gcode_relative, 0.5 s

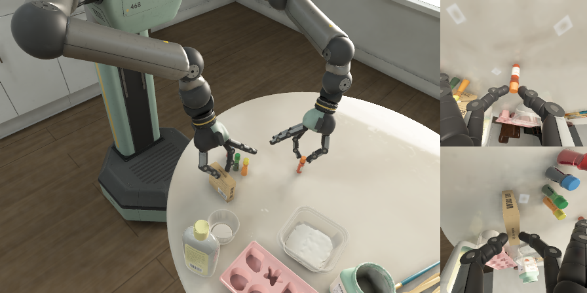R 622 -147 96, 43 4 -90, 11 99 10, 17, tips 0 -19 145, 23 101 130, 0 16 147, -23 101 130. L 736 92 74, 12 -42 -90, 93 37 -5, 14, tips 0 16 145, 23 -102 129, 0 -15 147, -23 -102 129. Camera 992 -564 793, -46 50 -73, 69 72 5

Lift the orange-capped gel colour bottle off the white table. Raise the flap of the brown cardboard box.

T1 G91 G1 X0.0 Y0.0 Z0.0 A0.0 B0.0 C0.0 S0.0
T1 M100 (thumb) 0.0 1.8 -0.8
T1 M100 (index) 0.0 -4.6 3.4
T1 M100 (middle) 0.0 -5.1 -1.6
T1 M100 (ring) 0.0 -4.6 3.4
T2 G91 G1 X0.0 Y0.0 Z0.0 A0.0 B0.0 C0.0 S0.0
T2 M100 (thumb) 0.0 -4.6 -1.8
T2 M100 (index) 0.0 7.2 5.4
T2 M100 (middle) 0.0 7.1 -2.5
T2 M100 (ring) 0.0 7.2 5.4
